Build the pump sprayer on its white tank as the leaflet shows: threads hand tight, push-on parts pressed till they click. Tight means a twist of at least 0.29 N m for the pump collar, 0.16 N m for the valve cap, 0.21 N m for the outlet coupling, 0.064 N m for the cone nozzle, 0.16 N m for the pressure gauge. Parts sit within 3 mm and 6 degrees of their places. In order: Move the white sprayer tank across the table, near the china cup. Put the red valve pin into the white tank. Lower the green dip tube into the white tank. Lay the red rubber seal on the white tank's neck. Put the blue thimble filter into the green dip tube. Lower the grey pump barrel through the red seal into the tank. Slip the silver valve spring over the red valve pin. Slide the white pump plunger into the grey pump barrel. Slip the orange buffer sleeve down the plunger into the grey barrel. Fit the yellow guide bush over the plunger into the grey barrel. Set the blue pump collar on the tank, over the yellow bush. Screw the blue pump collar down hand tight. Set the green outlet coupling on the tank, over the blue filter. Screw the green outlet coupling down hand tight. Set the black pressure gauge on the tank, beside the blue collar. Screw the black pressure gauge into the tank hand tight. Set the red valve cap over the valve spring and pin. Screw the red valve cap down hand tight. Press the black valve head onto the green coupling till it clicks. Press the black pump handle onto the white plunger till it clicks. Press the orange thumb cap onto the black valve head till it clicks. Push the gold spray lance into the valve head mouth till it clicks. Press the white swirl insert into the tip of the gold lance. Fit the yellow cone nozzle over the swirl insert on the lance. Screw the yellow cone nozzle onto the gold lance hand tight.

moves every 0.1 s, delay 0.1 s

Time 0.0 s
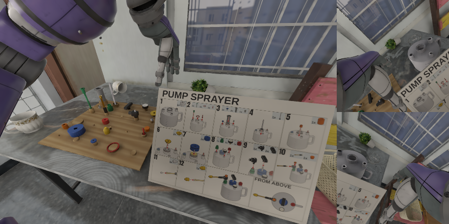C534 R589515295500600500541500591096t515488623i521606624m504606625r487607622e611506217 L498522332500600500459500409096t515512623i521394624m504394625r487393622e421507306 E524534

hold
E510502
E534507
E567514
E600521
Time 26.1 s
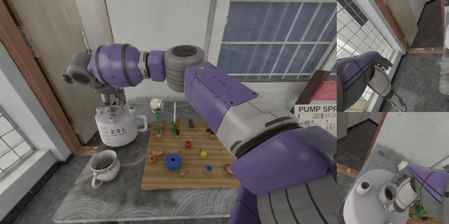C531 R439563363500600500520500598046t515516624i524578626m506576625r490543556e509512325 L396523258500600500574500433096t515512623i521394624m504394625r487393622e395525189 E452531

hold
hold
R500503498500500498500
R500508496500500497500t502520496m500489497
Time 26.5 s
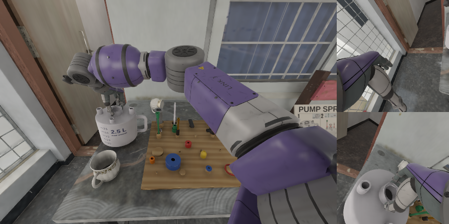C531 R439563362500600500520500598046t515516624i524578626m506576625r490543556e508512325 L396523258500600500574500433096t515512623i521394624m504394625r487393622e395525189 E452531

R500510496499500496500
R501509496499500497500
R501507497500500498500
R500505499
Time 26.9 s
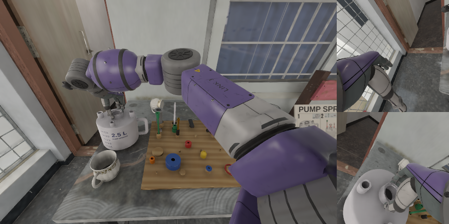C531 R439567361505600499520500598046t516516624i524578626m506576625r490543556e507514325 L396523258500600500574500433096t515512623i521394624m504394625r487393622e395525189 E452531

R499504500
R500503500
hold
R500500500
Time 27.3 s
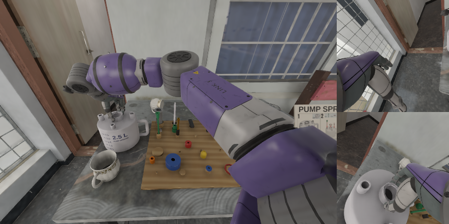C531 R439569361506600499520500598046t516516624i524578626m506576625r490543556e506515325 L396523258500600500574500433096t515512623i521394624m504394625r487393622e395525189 E452531

hold
hold
R500501499499501500500t500511499i499495500m500494499
Rt500499500i500499500m500499500
R500501500500500500500i500501500m500501500
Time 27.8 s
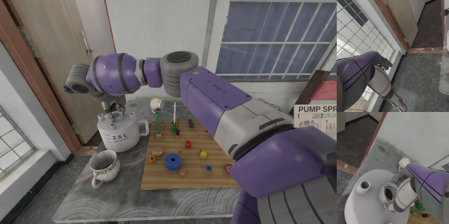C531 R439569361506600499521500598046t516516624i524578626m506576625r490543556e506515325 L396523258500600500574500433096t515512623i521394624m504394625r487393622e395525189 E452531

R500501500500499500500t500499500i500502500m500502500
Rt500499500i500503500m500503500
R500500500t500498500i500503500m500503500
R500495500t500492500i500508500m500508500r500498504
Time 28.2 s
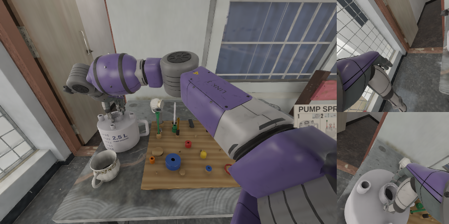C531 R439570360506600499520500598051t516513624i524580626m506579626r490543556e506515325 L396523258500600500574500433096t515512623i521394624m504394625r487393622e395525189 E452531

R501488500t500491500i500509500m500510500r500497506
R500482500i500506500r500497507
R500479500r500499505e499489497
R500481500r500500504e499487496
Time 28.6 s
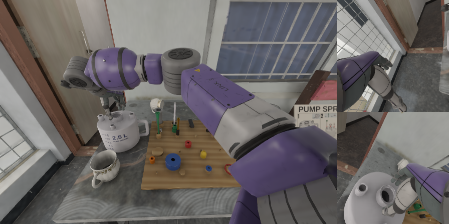C531 R439564361505600499520500598069t516505625i524589626m506589626r490540563e506513325 L396523258500600500574500433096t515512623i521394624m504394625r487393622e395525189 E452531

R500484500e499491497
R500492500t499500500
hold
hold
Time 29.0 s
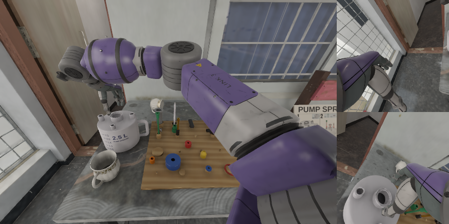C531 R439559361506600499520500598070t515504624i524589626m506589625r490540566e506510324 L395524258500600500574500433096t515512623i521394624m504394625r487393622e395525189 E452531

hold
Li499500500m500507500r500502500
Li497500500m500533494r500520501
Li495500500m501555473r501551487
Li495500500m502550457r502562457
Lm502527461r502541448
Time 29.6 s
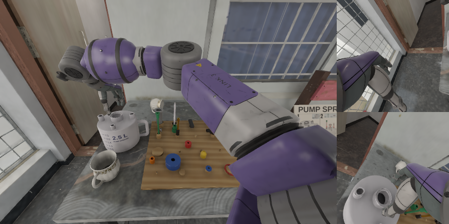C531 R439559361506600499520500598070t515504624i524589626m506589625r490540566e506510324 L395524258500600500574500433085t515512623i518395624m504429617r488419621e395525189 E452531

Lr502514463
Lm500503492r501501484
Lm500500495r500500494
Lm500500496
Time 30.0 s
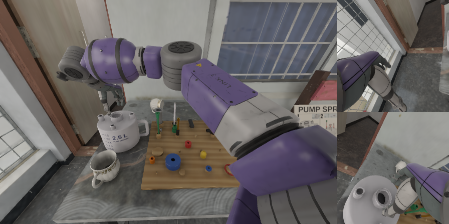C531 R439559361506600499520500598070t515504624i524589626m506589625r490540566e506510324 L395524258500600500574500433072t515512623i515395624m506457578r490460569e395525189 E452531

Ri500501500
Rt500498500i498504500m499492498
Rt500492500i496509500m499476488
Rt500487500i493513499m499459467
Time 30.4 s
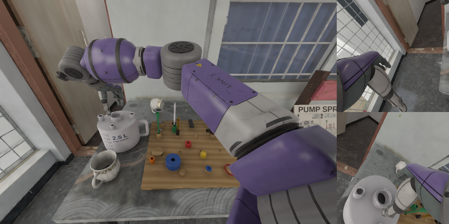C531 R439559361506600499520500598070t515503625i523592626m506584624r490540566e506510324 L395524258500600500574500433072t515512623i515395624m506457574r490460566e395525189 E452531

Rt500487499i493512498m500467459
Rm501482464
Ri498502499
hold
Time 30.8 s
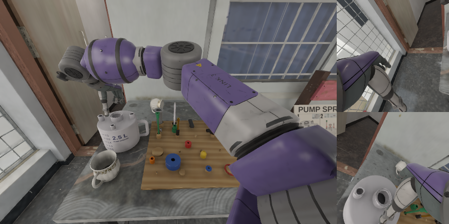C531 R439559361506600499520500598071t515489623i515604624m506545579r490540566e506510324 L395524258500600500574500433072t515512623i515395624m506457574r490460566e395525189 E452531

Rt500499500m500499498
hold
Rm500500499
hold
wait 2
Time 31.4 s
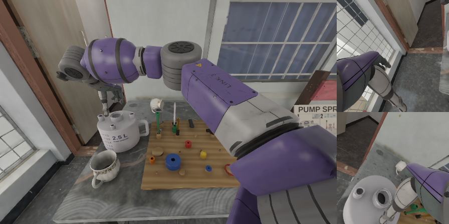C531 R439559361506600499520500598071t515488623i515604624m506544574r490540566e506510324 L395524258500600500574500433072t515512623i515395624m506457574r490460566e395525189 E452531

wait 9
R506501502499501500500t500505501i500499500 L505499502502499499500t500499500i500504501
R513502505497503501500t500511501i500493501 L510498503504499499500t500494502i500512502e500497497
R521503508495505502500t500515501i500489501 L516497506507498498500t500489501i500517501e500494493
R529504510493506502500t500513500i500492499 L522496508510497497500t500485501i500514501e500493492
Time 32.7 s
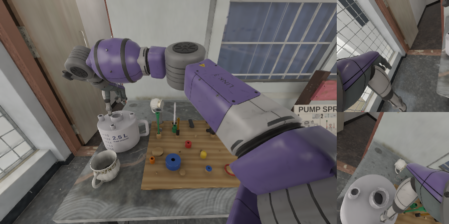C531 R443559362504600495523503597059t515496624i515596627m506544574r490540566e509510325 L399523260501600504575502434064t515509624i515403625m506457574r490460566e395525189 E452531

R540505511492508502500t500512500 L528497511513497496500i500504500e501491493
R548507511491509503500t500513500i500494499 L532498515515496495500t500493500i500501500e500491493
R551507509491510503500t500513500i500489500 L534501517516495494500t500490500i501514499m500500499r500500499e501491493
R552507506492511503500t500511500i500487500 L532504518517495494500t500498500i500501500m500499500r501500500e500497498
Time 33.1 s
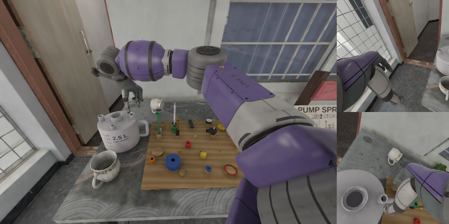C531 R461562366499599483534516593038t515512624i515587625m506544574r490540566e523512330 L411522266506597525579510440045t515495625i515413626m506457574r490460566e395522186 E452531

R552506503493511502500t500502500i500488500 L529507520517496494500t500492500i500506500m500500499e499505506
R552506502494511502500t500501500i500495500 L527510522517496495500t500501500i500495500m500500501
R553507500495511501500t500501500i500496500 L526513523517495495500i500497500r499500500
R553507498496511501500t500503500 L525516524517495494500r499500500
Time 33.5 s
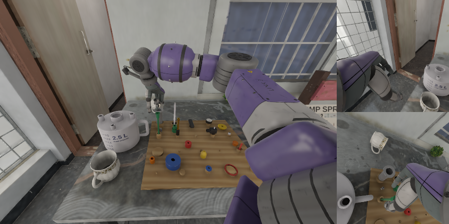C531 R484565367491596475548527583026t515518624i515575625m506544574r490540566e544515332 L424525276511586549584518449038t515489625i515417625m506456574r491460566e395522189 E452531

R553508496497511501500i500495500 L523519526517495494500
R551510495498511500500t501513498i501486498m500500498r500500498 L520521527517496495500
R552511493499511499500t500503500i500497500m500499500r500500501 L519525529518496495500
R550510492500510499500t500498500i499504500m500500501r500500501 L517527530517495495500e507531526
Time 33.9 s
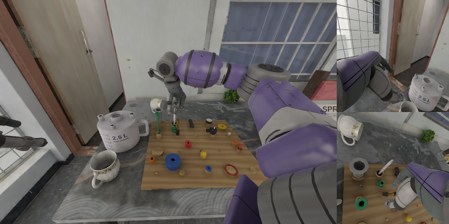C531 R510569364485595474563530572012t515527624i516565624m506543573r490540565e569524326 L435535291513567573590523463041t515492625i515414626m506456575r490460566e396535202 E452531

R550511491500510499500 L514529532517495494500e513540527
R551511490500510498500 L513532533517495494500
R550511488501510498500 L511536534517495495500
R550511487502510497500 L509538535517495495500e521544517
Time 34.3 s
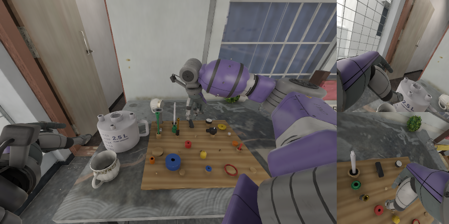C531 R529573361483596477572528563022t515521624i515572625m506544575r490540566e582530320 L441546304513548587594523474041t515492625i515414626m506456575r490460566e401549210 E452531

R549511486502509496500e531513472 L506538535517495495500e522540514
R547511485503509496500e530506469 L504539535516495496500e525539513
R547512484504509496500e529499466 L503537532514496496500e529541509
R547512483504509495500e527492464 L501533527511497497500e528536506
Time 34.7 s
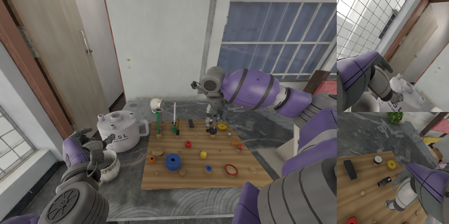C531 R551578354484597484582522553022t515521624i515572625m506544575r490540566e596536306 L444562320509525596597521485041t515492625i515414626m506456575r490460566e411567217 E452531

R546512481505509494500e524485463 L499525519508497498500
R546512479506508493500e521478461 L499518514506498499500e517518503
R540511480506507492500e516477466 L499508507503499499500e510512501
R534510481505506493500
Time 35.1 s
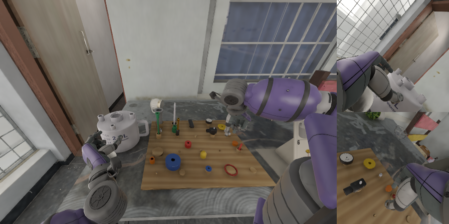C531 R571584346492599494590510543022t515521624i515572625m506544575r490540566e607530290 L444572328507514599598520490041t515492625i515414626m506456575r490460566e421579220 E452531

R525508485504504494500
R516506490503503496500
R508503495
hold
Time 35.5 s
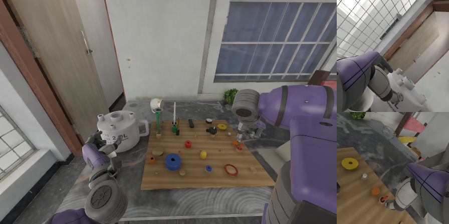C531 R582587341499600500593501538022t515521624i515572625m506544575r490540566e611525280 L444571328507513599598519491041t515492625i515414626m506456575r490460566e422580220 E452531

R500500500500500499500
hold
hold
R500506499t500503500i500498500
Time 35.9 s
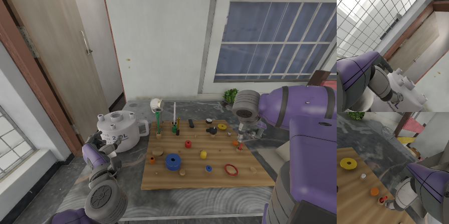C531 R582587341500600500593500538022t515521624i515572625m506544575r490540566e611524279 L444571328507514599598519491041t515492625i515414626m506456575r490460566e422580220 E452531

R499512498t500505500i500496500
R499513499i500496500
R500512500t500504500i500496500
R500511500t500503500i500496500
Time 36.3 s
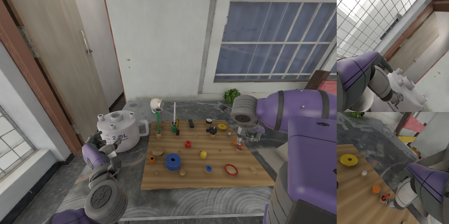C531 R582592340500600500593500538016t515526624i515569625m506544574r490540566e611524280 L444571328507514599598519491041t515492625i515414626m506456575r490460566e422580220 E452531

R500509500t500503500i500496500
R500505500t500503500i500496500
Rt500504500i500496500
Ri500496500
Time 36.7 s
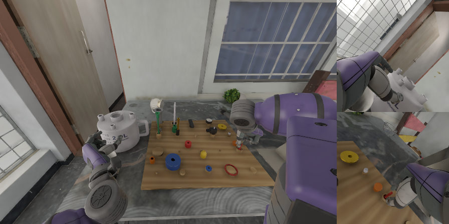C531 R582595340500600500593500538010t515529624i515564625m506544574r490540566e611525281 L444571328507514599598519491041t515492625i515414626m506456575r490460566e422580220 E452531

Rt500504500i501495500
Rt500504500i501495500
Rt500504500i501495500
Rt500504500i500495500
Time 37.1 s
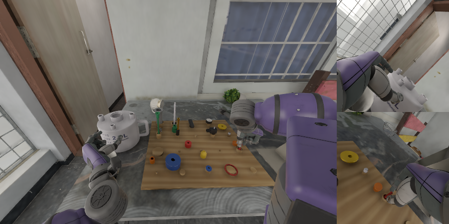C531 R582595340500600500593500538001t515535624i516558625m506544574r490540566e611525281 L444571328507514599598519491041t515492625i515414626m506456575r490460566e422580220 E452531

Rt500504500i500495500
Rt499504500i500495500
Rt500502499i501497499m500500499
Rt500505498i501494497m500500497r500500497
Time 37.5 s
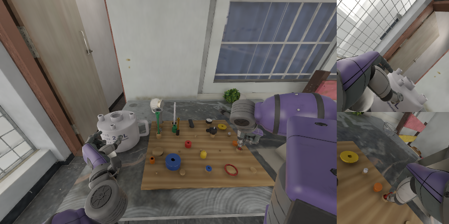C531 R582595340500600500593500538000t515536625i516555626m506544574r490540566e611525281 L444571328507514599598519491041t515492625i515414626m506456575r490460566e422580220 E452531

Rt501505498
R500499500t501508498i501493498m500500497r500500497
R500494500m500500497r500500497
R500488500m500500497e501502497
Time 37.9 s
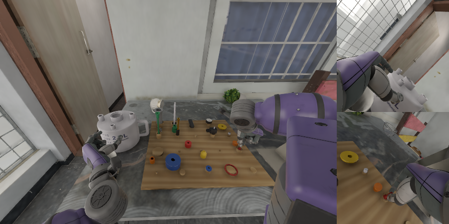C531 R582594340500600500593500538000t515537624i516555626m506544570r490541562e611524281 L444571328507514599598519491041t515492625i515414626m506456575r490460566e422580220 E452531

R497482502500499500500m500500497r500500497e501502498
R494478505500497500500e500500500
R485480511500494500500e497501509
R476483518500491500500m500500498r500501499
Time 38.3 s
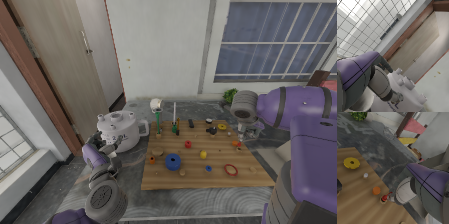C531 R578585343500600500591500542000t515537624i516555626m506544568r490541560e610525282 L444571328507514599598519491041t515492625i515414626m506456575r490460566e422580220 E452531

R467484524500487500500
R460484527500484500500
R457484526500484500500
R457483525500484500500
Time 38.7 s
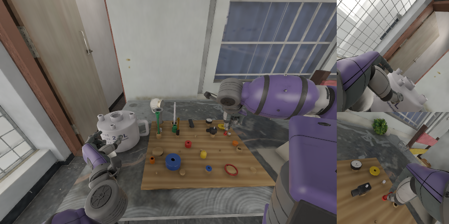C531 R564579352500600500581500559000t515537624i516555626m506544566r490541559e606526292 L444571328506514599598519491041t515492625i515414626m506456575r490460566e422580220 E452531

R455483524500483500500
R455483521500483500500
R453482519501482501500
R453483516501482501500
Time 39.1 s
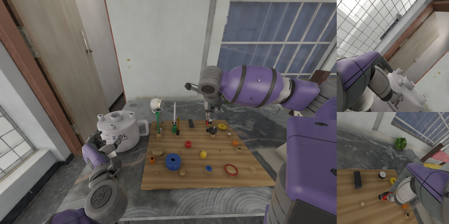C531 R544571362501600499563500578000t515537624i516555626m506544566r490541559e596528306 L444571328506514599598519491041t515492625i515414626m506456575r490460566e422580220 E452531

R453483514500482500500
R452482513500483500500
R450482511500482501500
R451483508501482501500e470501521
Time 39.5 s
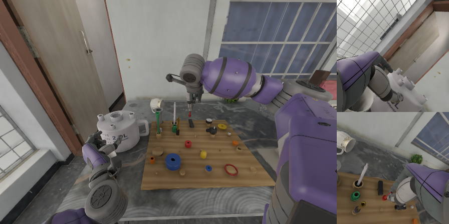C531 R520562369500600499537501593000t515537624i516555626m506544566r490541559e580531321 L444571328506514599598519491041t515492625i515414626m506456575r490460566e422580220 E452531

R451483505501482500500e469497519
R450482502500482500500
R450483500500483500500
R450485499501483501500
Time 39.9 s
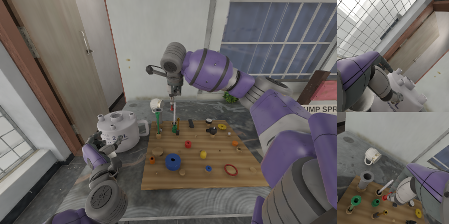C531 R501555370501600499513501599000t515537624i516555626m506544566r490541559e569531327 L444572328506514599598519491041t515492625i515414626m506456575r490460566e422580220 E452531

R449490496501482501500
R447494493500482501500
R448498491500483500500
R449500490500483500500e468498505
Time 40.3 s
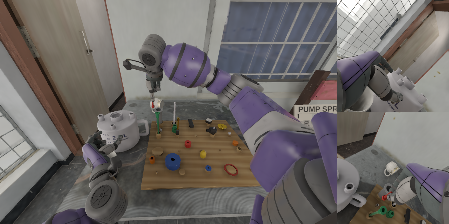C531 R478551368500600500487500599000t515537624i516555626m506544566r490541559e553530332 L444572328506514599598519491041t515492625i515414626m506456575r490460566e422580220 E452531

R454501489500484501500e472497503
R462502490500487501500
R474506492501491501500
R484509495501495501500
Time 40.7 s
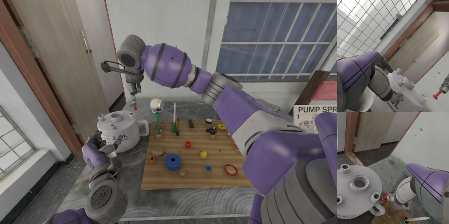C531 R459552364500600500465500594000t515537624i516555626m506544566r490541559e540530334 L444572328506514599598519491041t515492625i515414626m506456575r490460566e422580220 E452531

R493506498
R498502500500499500500t502506499
R500500500
hold
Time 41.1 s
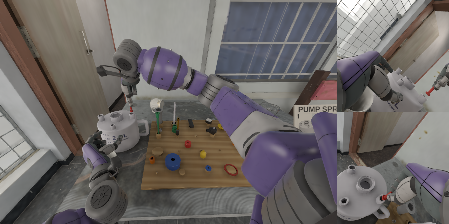C531 R456554363500600500462500592000t516537625i516555626m506544566r490541559e537531334 L444572328507514599598519491041t515492625i515414626m506456575r490460566e422580220 E452531

R501501500
R500504501499500501500
R500507502498500502500
R500507502
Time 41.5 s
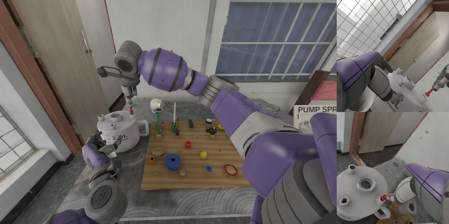C531 R456556363499600499462500592000t516537625i516554626m506544566r490541559e538531334 L444572328507514599598519491041t515492625i515414626m506456575r490460566e422580220 E452531

R500507501
R500507500
R500508500
R500511500
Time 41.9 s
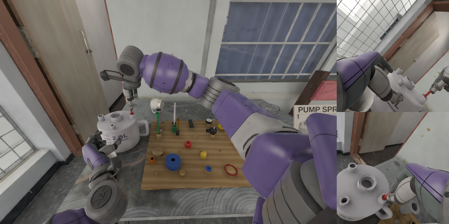C531 R456559363498600498462501592000t516537625i516554626m506544566r490541559e539533334 L444572328507514599598519491041t515492625i515414626m506456575r490460566e422580220 E452531

R500513500
R500511500
R500506500
R500503500
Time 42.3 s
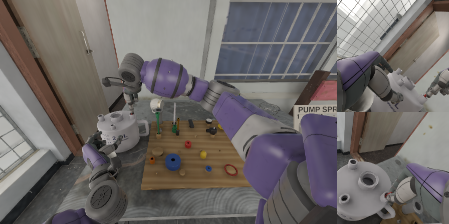C531 R456563363498600499462501592000t516537625i516554626m506544566r490541559e539535334 L444572328507514599598519491041t515492625i515414626m506456575r490460566e422580220 E452531

hold
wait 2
R500496500
R500491500
R500488500
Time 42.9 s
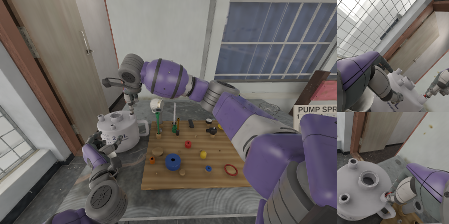C531 R456563363498600499462501592000t516537625i516554626m506544566r490541559e539535334 L444572328507514599598519491041t515492625i515414626m506456575r490460566e422580220 E452531

R500488500
R500488500
R500489500t500507498
hold
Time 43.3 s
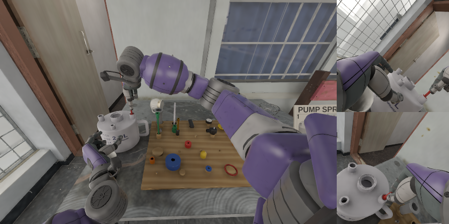C531 R456558363498600498462501592000t516537625i516554626m506544566r490541559e538533334 L444572328507514599598519491041t515492625i515414626m506456575r490460566e422580220 E452531

hold
R500500500
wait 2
R499501500
R498503500499500499500e499497500
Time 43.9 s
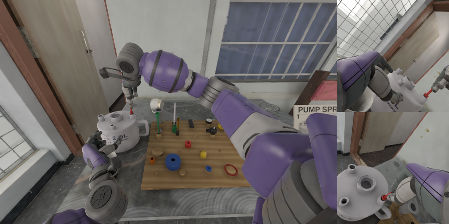C531 R456556363498600499462501592000t515537625i516554626m506544566r490541559e538533334 L444572328507514599598519491041t515492625i515414626m506456575r490460566e422580220 E452531

R499505500
R500507500
R500512500
R500514500
